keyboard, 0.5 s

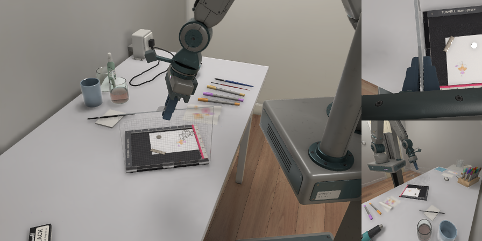R -38 463 705, -32 94 -5, -15 0 99, 4. Camera 1428, 0 57 82, 100 0 0

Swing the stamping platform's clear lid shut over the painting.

> a40 w7 e13 x1
